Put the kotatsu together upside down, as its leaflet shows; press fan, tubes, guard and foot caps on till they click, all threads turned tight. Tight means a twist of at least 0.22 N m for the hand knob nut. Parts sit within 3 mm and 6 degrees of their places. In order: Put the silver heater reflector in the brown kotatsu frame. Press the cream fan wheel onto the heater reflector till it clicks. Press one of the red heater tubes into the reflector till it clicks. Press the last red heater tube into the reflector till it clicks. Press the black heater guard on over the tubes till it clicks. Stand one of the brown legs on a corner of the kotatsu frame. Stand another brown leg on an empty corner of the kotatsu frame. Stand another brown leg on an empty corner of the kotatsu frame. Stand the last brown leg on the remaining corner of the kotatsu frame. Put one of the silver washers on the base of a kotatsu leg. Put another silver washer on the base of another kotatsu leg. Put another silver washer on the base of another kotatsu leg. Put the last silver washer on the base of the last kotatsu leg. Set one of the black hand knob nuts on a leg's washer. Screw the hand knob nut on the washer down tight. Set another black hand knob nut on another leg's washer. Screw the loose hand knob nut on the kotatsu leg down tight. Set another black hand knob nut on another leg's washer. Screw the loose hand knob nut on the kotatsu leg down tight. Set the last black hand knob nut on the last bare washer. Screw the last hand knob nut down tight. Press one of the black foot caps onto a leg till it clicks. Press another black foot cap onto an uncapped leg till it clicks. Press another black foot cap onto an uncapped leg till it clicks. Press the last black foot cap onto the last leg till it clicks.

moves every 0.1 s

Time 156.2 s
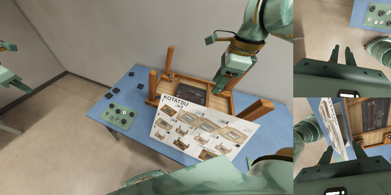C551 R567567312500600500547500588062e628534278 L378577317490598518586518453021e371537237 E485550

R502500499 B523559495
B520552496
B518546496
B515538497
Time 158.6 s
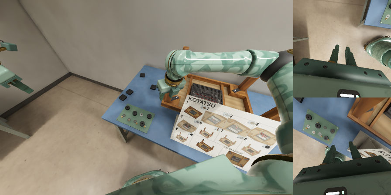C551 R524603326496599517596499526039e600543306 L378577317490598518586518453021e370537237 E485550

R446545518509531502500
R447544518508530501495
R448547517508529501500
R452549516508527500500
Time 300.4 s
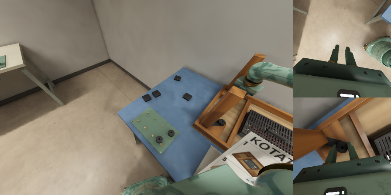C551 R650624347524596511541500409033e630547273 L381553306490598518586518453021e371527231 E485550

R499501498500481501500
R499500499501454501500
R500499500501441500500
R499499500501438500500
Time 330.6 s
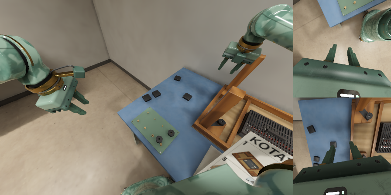C551 R604578351511597521582504442046e628537276 L444581297516598511511510401035e379543250 E485550

R442454504499483502500 L563534489498528497500
R443457504499484502500 L562534489498528498500
R447459503499485501500 L562534489497528498500
R454465502499486501500 L562534488497528498505
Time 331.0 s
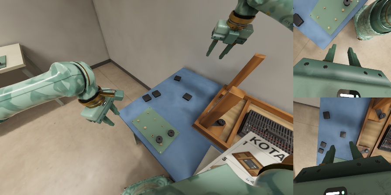C551 R578558354503598522594505465046e618529288 L472597291521598498466505406038e395555265 E485550

R469481501499491501500 L561534488498528499500
R483497501500495501500 L562534488498528499500e557534522
R494503500 L562534489498528499500e562533517
L560533489498527500504e563529511
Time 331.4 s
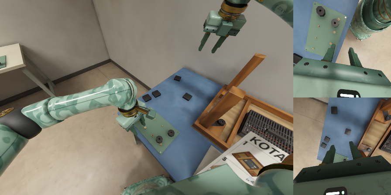C551 R569554354500598521596506474046e614527292 L497611287519597486433502426043e418567275 E485550

R500499499500500500500 L556532489498526500500
L549529490498523500500
L532524494499515500500
L518520497500508500500
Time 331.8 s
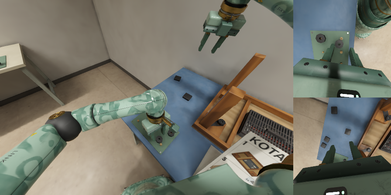C551 R569554354500598521596506474046e613527292 L516623283512597477413499451047e440575276 E485550

R499499499 L507512499501503499500
L502505499501501499500
hold
hold
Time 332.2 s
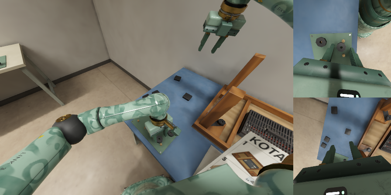C551 R569554354500598521596506474046e614527292 L518626283512597477411500453047e442578275 E485550

hold
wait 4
L500506500
L500514501500501500500
L500519501
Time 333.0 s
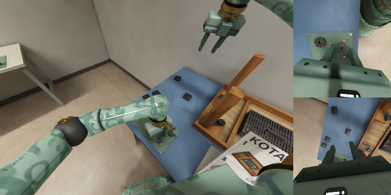C551 R569554354500598521596506474046e614527292 L518630283512597477411500454047e443579274 E485550

L500518501500501500500
L500515500
L500510499
L500505499
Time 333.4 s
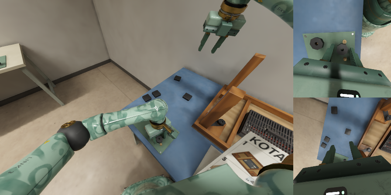C551 R569554354500598521596506474046e614527292 L518636283512597477411500455047e443583272 E485550

L500502500
hold
hold
L500499499500500500460
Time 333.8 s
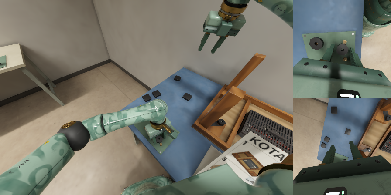C551 R569554354500598521596506474046e614527292 L518636283512597477411500455047e443583272 E485550

L500499499500500500460
L500499500500500500465
hold
hold
hold
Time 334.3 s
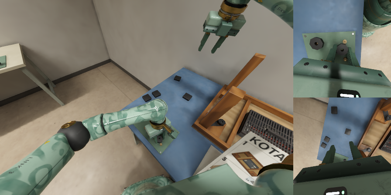C551 R569554354500598521596506474046e614527292 L518636283512597477411500455032e444583272 E485550

L500494499
L500487499
L500477499
L499468500
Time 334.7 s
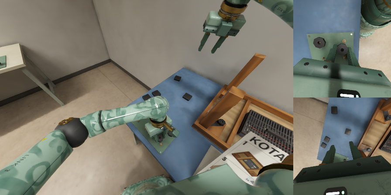C551 R569554354500598521596506474046e614527292 L518629283512597477411500455032e443580273 E485550

L497457501500497500500
L492453501500492500500e487472513
L481458503499482500500
L471466507499472500500
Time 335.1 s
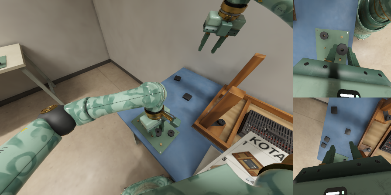C551 R569554354500598521596506474046e614527292 L513612284516597480421501439032e436569278 E485550

L462469510499463500500
L456468511499458500500
L453467512499456500500e445473489
L452467512499455500500e448472485
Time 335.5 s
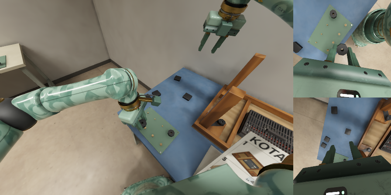C551 R569554354500598521596506474046e614527292 L495599289525597492468500405032e415559277 E485550

L452468512499455500500
L452468512499455500500
L452468512499456500500
L450468512500455500500
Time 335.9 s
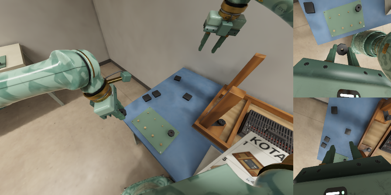C551 R569553354500598521596506474046e614526292 L475585295525597508531500405032e396545268 E485550

L443468511500452500500
L437470508499450500500
L430476503499449500500
L427484497500451501500
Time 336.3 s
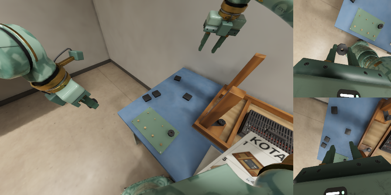C551 R569553354500598521596506474046e614526292 L449575297514597522585500448032e381531252 E485550

L429492491500457501500
L433498488499463500500
L435501487499466500500
L437502487500467501500
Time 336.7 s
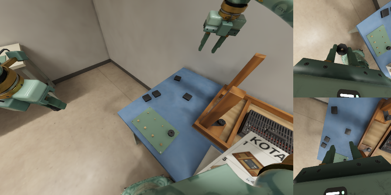C551 R569553354500598521596506474046e614527292 L422574293501597526600499497032e371530231 E485550

L437502486500466501500
L437501485500466501500
L437502485499467500500
L437502486499467500500
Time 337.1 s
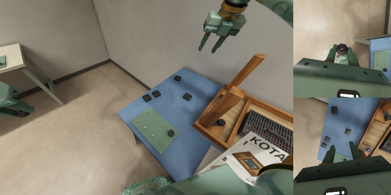C551 R569553354500598521596506474046e614526292 L396574287490597523590499543032e366532215 E485550

L436502485500467501500
L437501485500467501500
L438502484500467501500
L438502484499467501500
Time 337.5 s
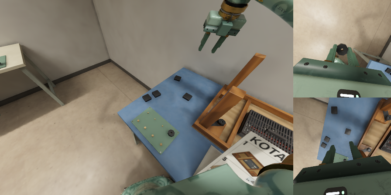C551 R569553354500598521596506474046e614526292 L371575282480597516561500579032e366535205 E485550

L441502485499469501500
L446502486500472501500
L461501489500479501500
L475500492500486501500
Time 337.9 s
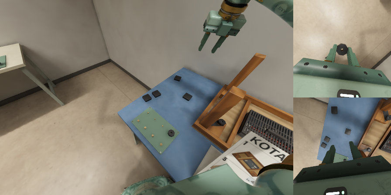C551 R569553354500598521596506474046e614526292 L352576277476597508530500595032e366537202 E485550

L488500496
hold
hold
hold
B500499497
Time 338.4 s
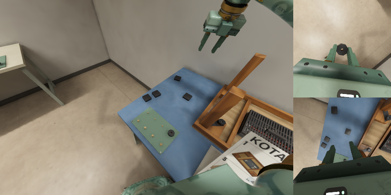C551 R569553354500598521596506474046e614526292 L350576276475597507527500596032e366537202 E485550

B499498489
B497496477
B495494463
B493492451
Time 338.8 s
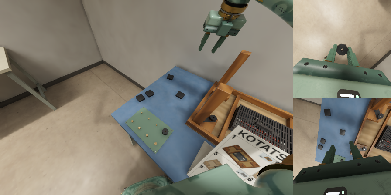C551 R569553354500598521596505474046e612526294 L350576276475597507527500596032e365537199 E485550

B491491442
B490489433
B489488427
B489488422
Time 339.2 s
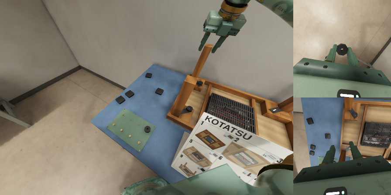C551 R569553354500598521596506474046e610526295 L350576276475597507527500596032e365537198 E485550

B488488419
B488487419
B489487421
B490488426
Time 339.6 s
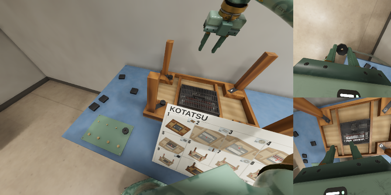C551 R569553354500598521596506474046e610526295 L350576276475597507527500596032e364537198 E485550

B490490432
B491491441
B493492453
B495493463
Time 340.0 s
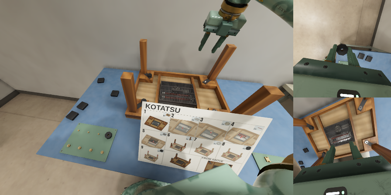C551 R569553354500598521596506474046e612527294 L350576276475597507527500596032e365537200 E485550

B497496476
B499498488
B500499492
B500497485
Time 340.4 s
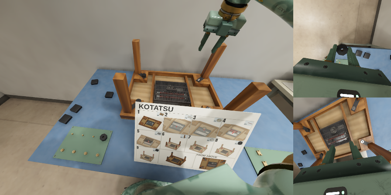C551 R569553354500598521596506474046e614526293 L350576276475597507527500596032e366537201 E485550

B500494472
L502498500 B500492460
B500490449
B499488440
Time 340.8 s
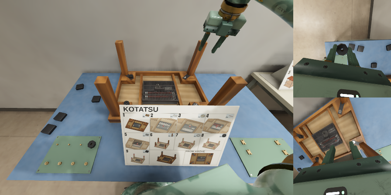C551 R569553354500598521596505474046e611526294 L350576276475597507527500596032e365537198 E485550

B499486431
B499485426
B499484422
B499484419
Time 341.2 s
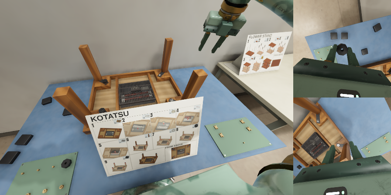C551 R569553354500598521596506474046e610526295 L350576276475597507527500596032e365537197 E485550

B499484418
B499484421
B500485427
B500486433
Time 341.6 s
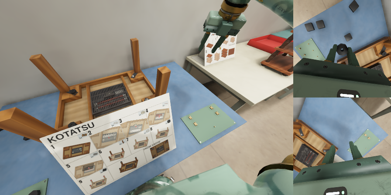C551 R569553354500598521596506474046e611526294 L350576276475597507527500596032e365537198 E485550

B500488440
B500490450
B500492462
B500495475
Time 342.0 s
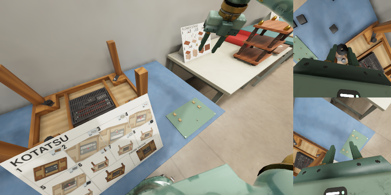C551 R569553354500598521596506474046e612527293 L350576276475596507527501596032e365537200 E485550

B500497487
B500498492
B502498487
B504496475
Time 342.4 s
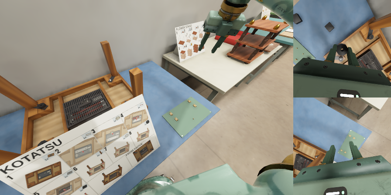C551 R569553354500598521596506474046e613527293 L350576277475597507527500596032e366537200 E485550

B505494461
B506492450
B508491440
B509489432
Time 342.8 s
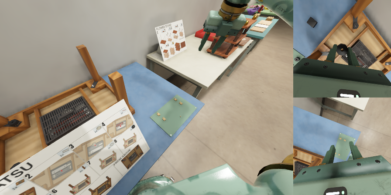C551 R569553354500598521596506474046e611527294 L350576277475597507527500596032e365537198 E485550

B510488426
B510487421
B510486420
B511486419
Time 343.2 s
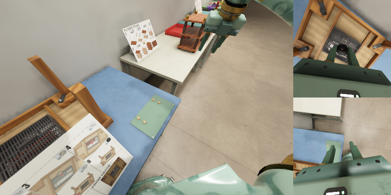C551 R569553354500598521596506474046e610527295 L350576276475597507527500596032e365537197 E485550

B511487422
B509488427
B509489433
B508491442
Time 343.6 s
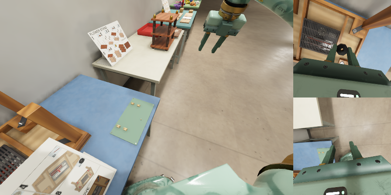C551 R569553354500598521596506474046e611527294 L350576276475597507527500596032e365537198 E485550

B507492452
B505494463
B503496476
B501498488
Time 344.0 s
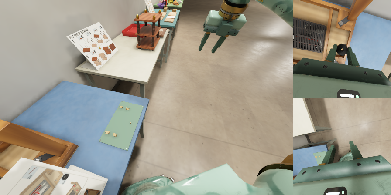C551 R569553354500598521596506474046e613526292 L350576276475597507527501596032e365537201 E485550

hold
hold
hold
hold
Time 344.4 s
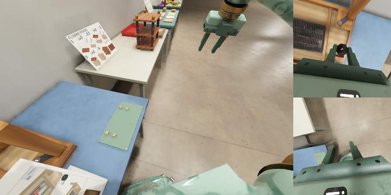C551 R569553354500598521596506474046e614526292 L350576276475597507527500596032e366537202 E485550

L495507502500498500500
L488518504500496500500
L476534503500493500500
L466546501501489500500
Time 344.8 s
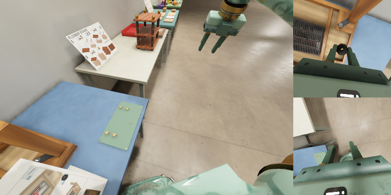C551 R569553354500598521596506474046e614526292 L343586278475597504519501598032e365538203 E485550

L458554500501487500500
L457555499501486501500
L458553497501487501500
L462548494501488501500
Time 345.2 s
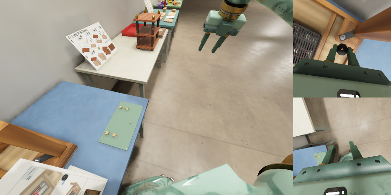C551 R569553354500598521596506474046e614526292 L326608277475597499500501600032e366542210 E485550

L473538494501491501500
L486528496501495501500
L495514499
hold
